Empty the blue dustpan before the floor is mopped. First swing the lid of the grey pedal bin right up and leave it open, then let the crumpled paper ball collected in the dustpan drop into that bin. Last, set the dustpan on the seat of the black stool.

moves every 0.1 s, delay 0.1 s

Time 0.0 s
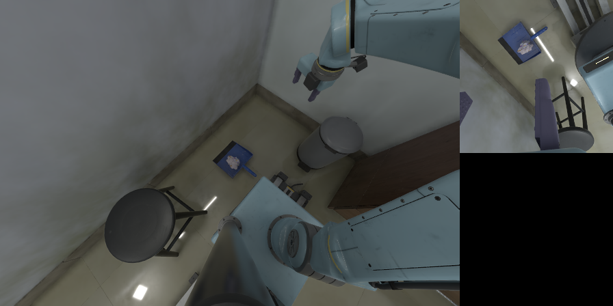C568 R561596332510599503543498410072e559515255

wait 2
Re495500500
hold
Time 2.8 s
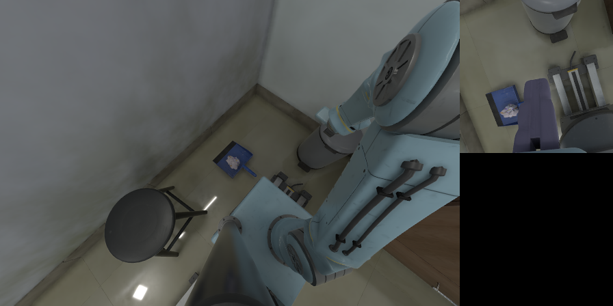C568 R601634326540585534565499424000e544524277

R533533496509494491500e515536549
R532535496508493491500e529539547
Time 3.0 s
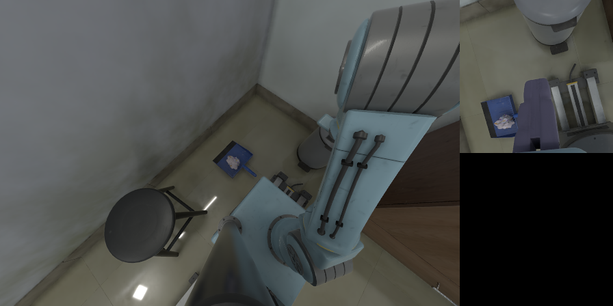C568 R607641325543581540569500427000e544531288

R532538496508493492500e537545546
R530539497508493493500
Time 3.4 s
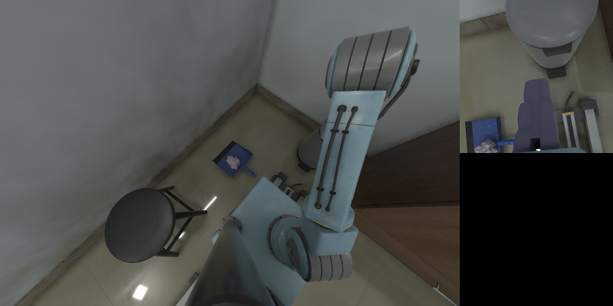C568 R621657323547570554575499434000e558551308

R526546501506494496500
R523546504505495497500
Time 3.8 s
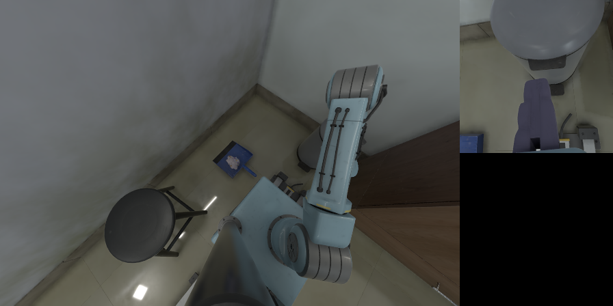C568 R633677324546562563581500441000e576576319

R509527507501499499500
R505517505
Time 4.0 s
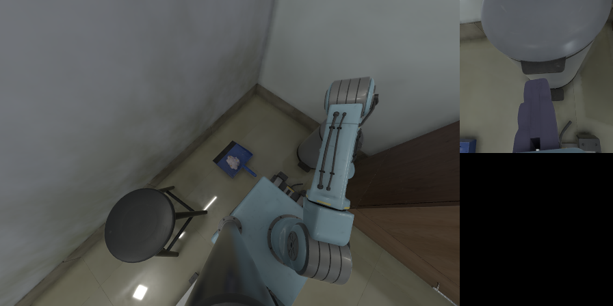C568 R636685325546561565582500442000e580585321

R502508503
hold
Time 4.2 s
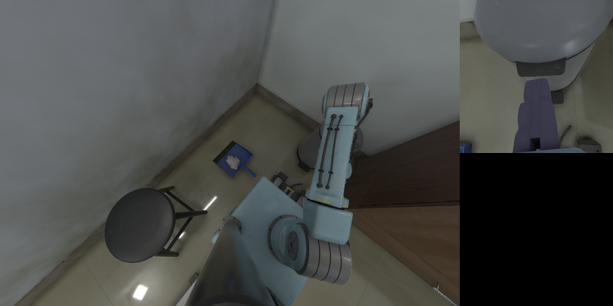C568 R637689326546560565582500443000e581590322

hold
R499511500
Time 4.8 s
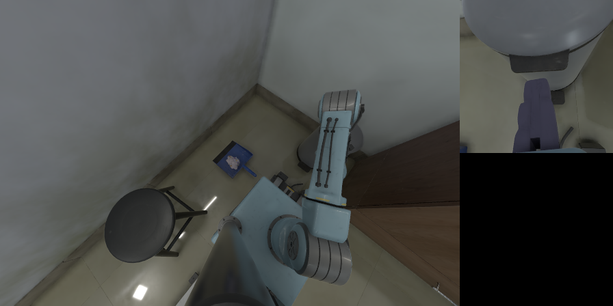C568 R637698327546560565582500443000e582599323

R508527510
R509512511
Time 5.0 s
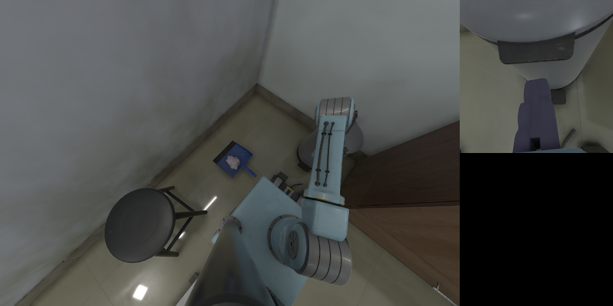C568 R638707328546560565582500443000e584606324

R509498510
R506484507
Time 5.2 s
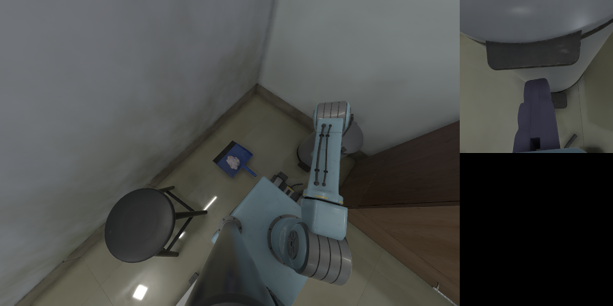C568 R640710331546560565582500443000e584609324

R503473503
R502463502501499500500
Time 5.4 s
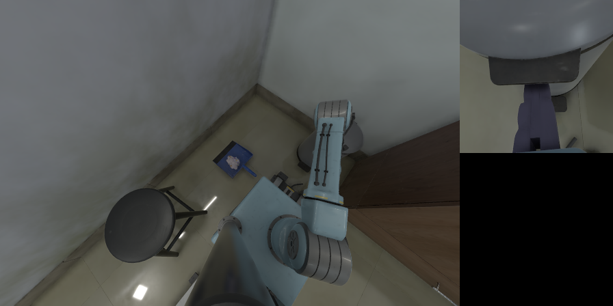C568 R641707332546560565582500443000e584607324

R504456504502500499500
R507453507502500499500
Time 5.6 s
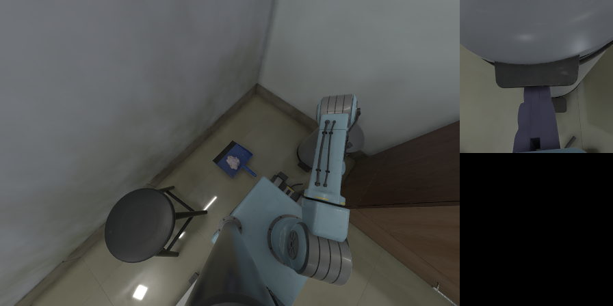C568 R641699333546560566582500443000e583599323

R509450510502500499500
R512450514502500499500
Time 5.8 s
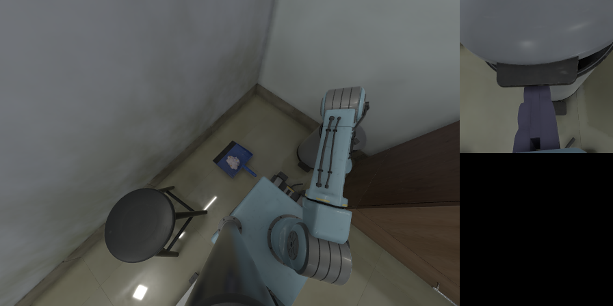C568 R643689334546558567582500443000e582591322

R516450517502500498500
R519453520502500498500
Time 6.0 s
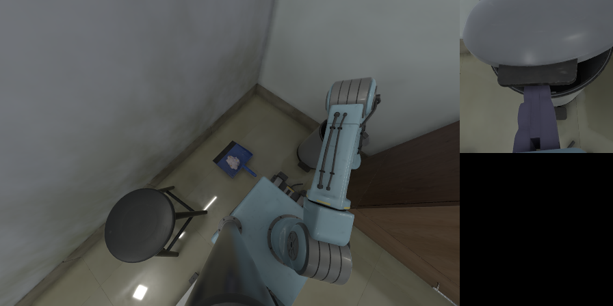C568 R645679337546557568582501443000e580581320

R521455523502500499500
R523459526502500499500
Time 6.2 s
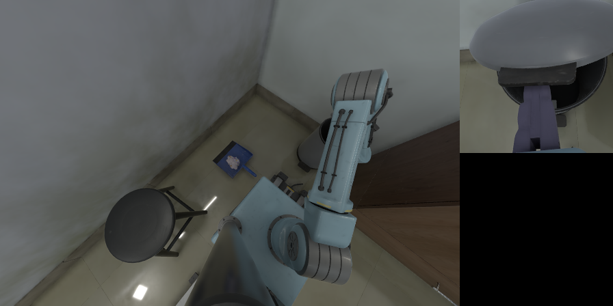C568 R649668341547555568582500443000e579574318

R526462528502500498500
R528466531503500498500
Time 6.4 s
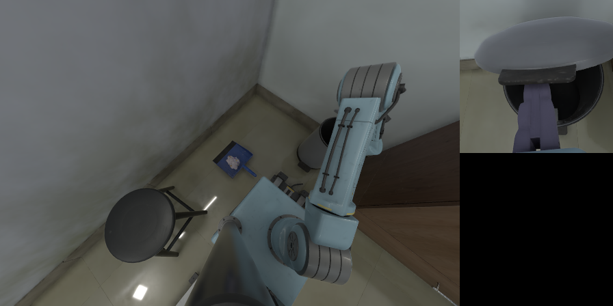C568 R654660346548554569582500443000e579569315

R529471532
R530476532502500499500
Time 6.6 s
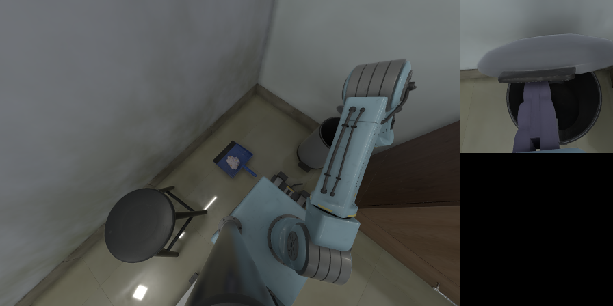C568 R660652353548552570582500443000e580566313

R529481531502500499500
R525487528502500499500
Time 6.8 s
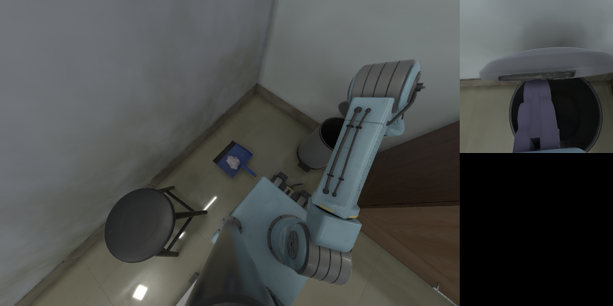C568 R667646360549551571582500443000e583566312

R522490524502500499500
R520493521
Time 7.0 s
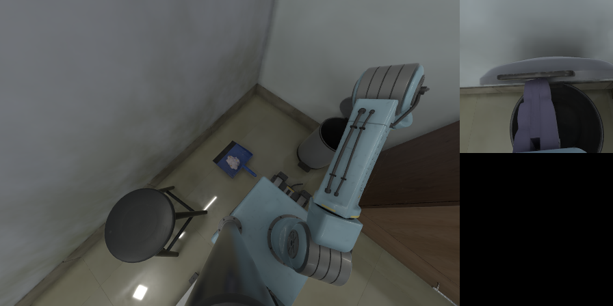C568 R673643366549550571582501443000e586568312

R517496518501500499500
R515497516
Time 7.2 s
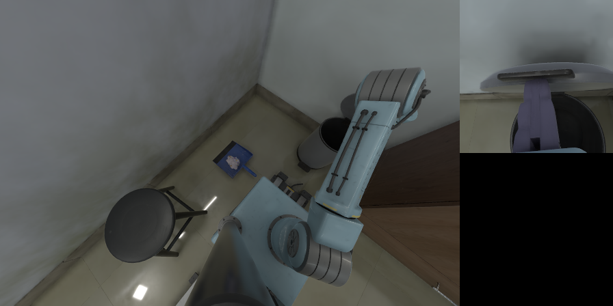C568 R677642371549549572582501443000e589570312

R513498515
R512499513501500499500
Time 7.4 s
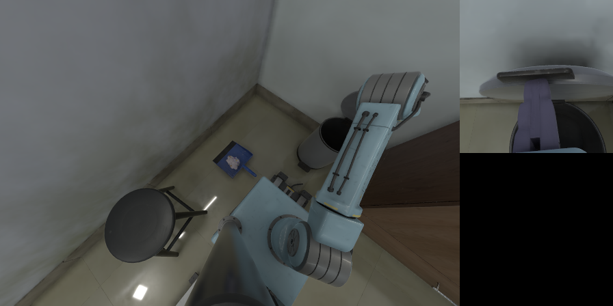C568 R681641375550549572582500443000e592572312

R510499512
R509500510
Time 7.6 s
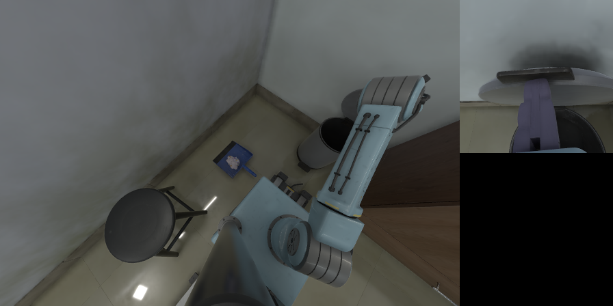C568 R683641378550548572582500443000e594575312

R509500509
R508500509
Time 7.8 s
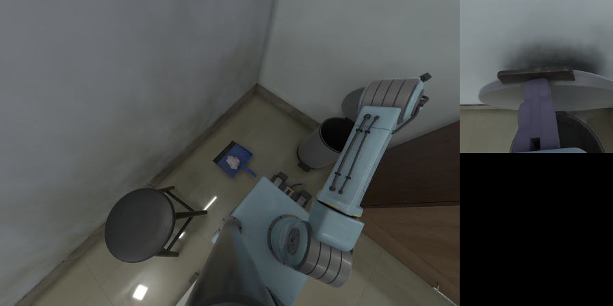C568 R685641380550548572582500443000e596577312

R507500508
R504500504
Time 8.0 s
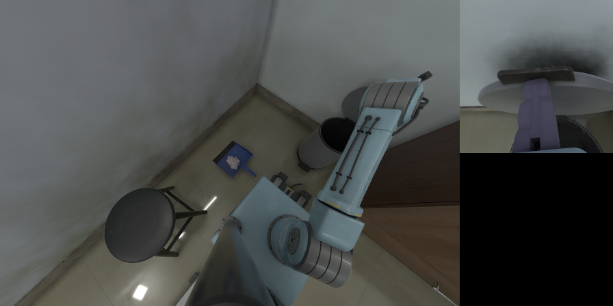C568 R687641382550548572582500443000e598578312

hold
hold
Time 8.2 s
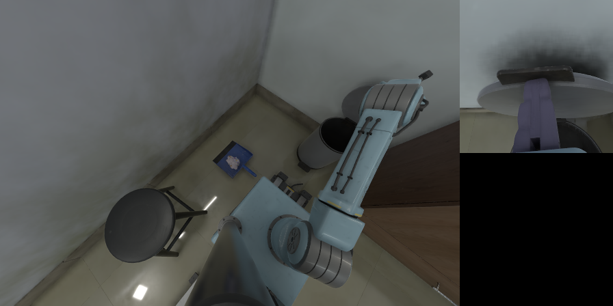C568 R688641383550548572582500443000e599579311

hold
hold
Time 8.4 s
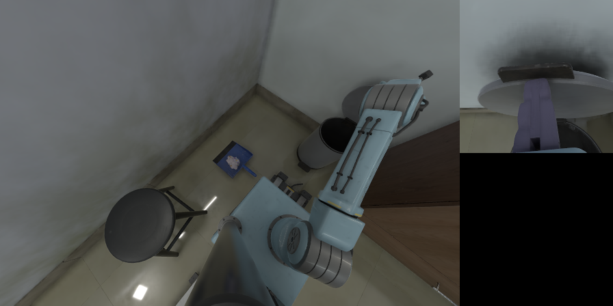C568 R688641383550548572582500443000e599579311

R492502493500499500540
R483505484500499500540
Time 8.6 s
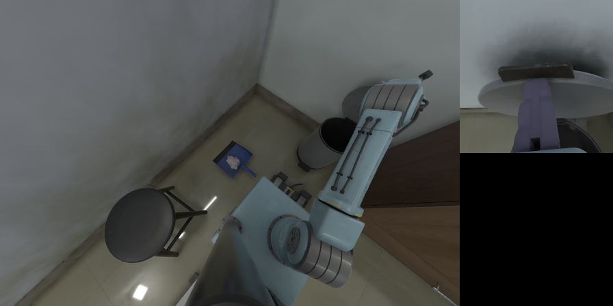C568 R688641383550547572582500443000e599579311

R473508477500498500540
R466513473500496500540
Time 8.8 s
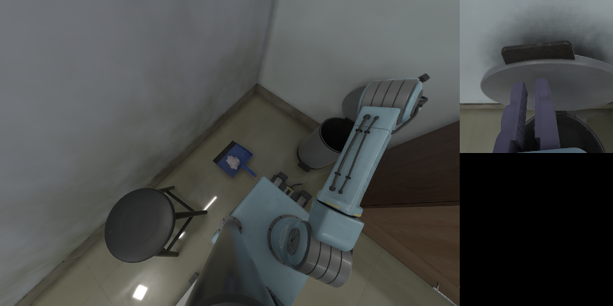C568 R683642378549547573583500444016e596577312

R460517473499493500529
R456521474499491501500
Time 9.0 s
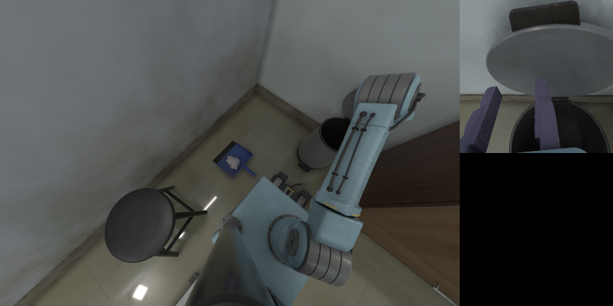C568 R675645372547547575585500447044e591573313

R454524477498490501500
R454526479498489501500
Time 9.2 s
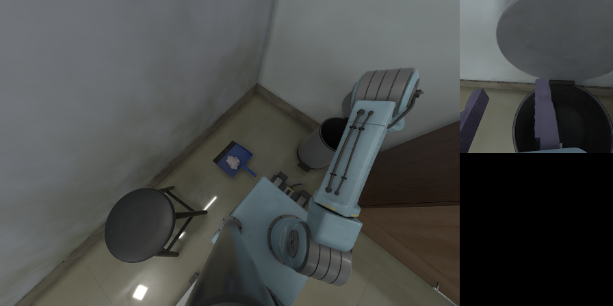C568 R665650367541548577588500453052e587570313

R453528481498487501500
R455528483498487501500
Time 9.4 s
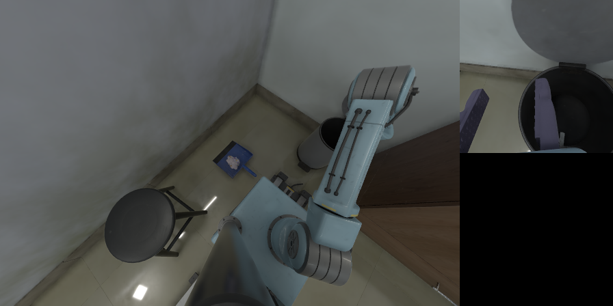C568 R655655362534550580592500461052e584569314

R453529484497486501500
R452529485496486501500
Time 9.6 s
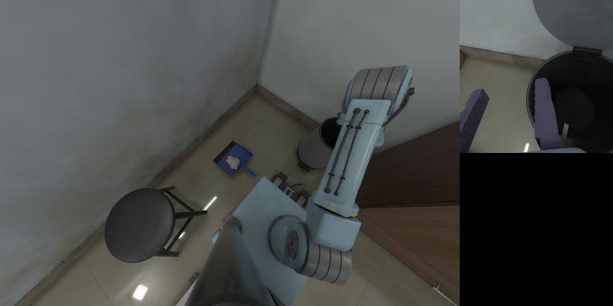C568 R645661359526551582595500470052e583570314

R453530485496486501500
R453531486497485501500
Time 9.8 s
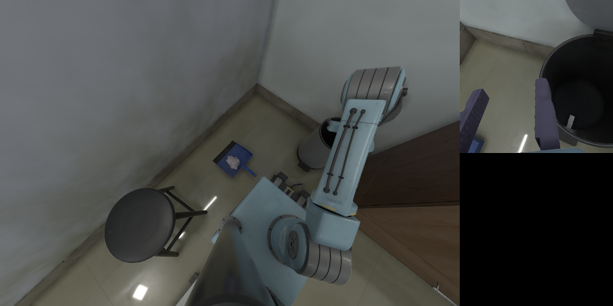C568 R635667355517554583598499480052e582571315

R453533486498485501500
R454532487499485500500
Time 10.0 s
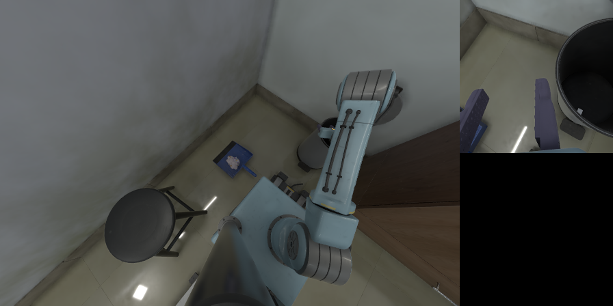C568 R625674352507555583600500491052e581574317

R456532487499486500500
R455532487499486500500
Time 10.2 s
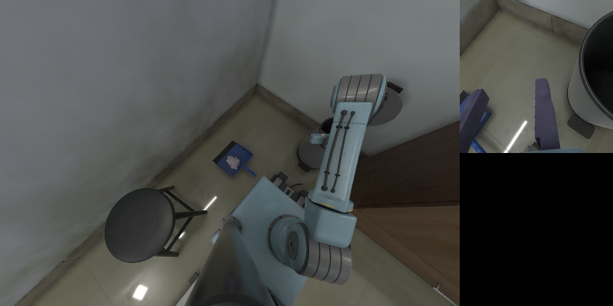C568 R615681349499556583600499502052e581579319

R454533487499485500500
R455533486499485500500
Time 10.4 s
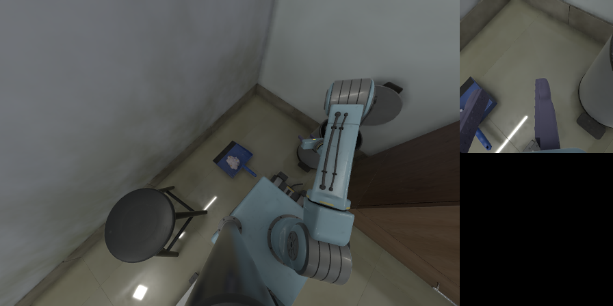C568 R605688346490556582599499513052e580584321

R457532486500486500500
R455533486500486501500
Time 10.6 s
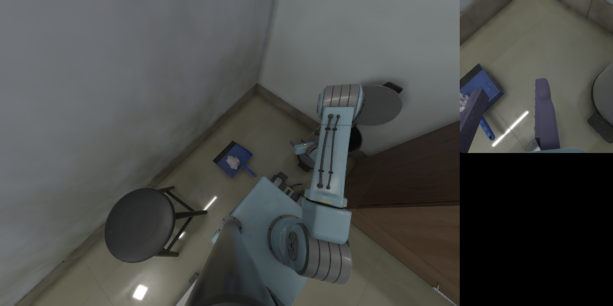C568 R595695344481557580597499524052e578591323

R455534486499486500500
R457533487499486500500
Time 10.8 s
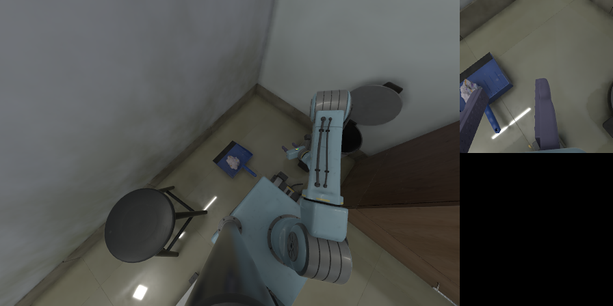C568 R585703340472557578594500534052e576598325

R457533487500486500500
R459534486500486500500
